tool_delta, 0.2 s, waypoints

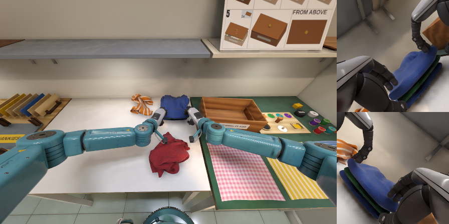R 111 487 427, -17 84 51, -26 -54 80, 35, tips 15 22 124, 21 71 125, 4 72 125. L -27 486 422, 16 84 52, -26 55 -80, 35, tips 16 -22 124, 21 -72 125, 4 -72 126. Base. Head -1 46. Camera 1339, 0 72 70, 100 0 0

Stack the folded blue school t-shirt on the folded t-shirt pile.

R506497472500500500501t500500500m500500500 L506504472500500500501t500500501i500500500m500499499
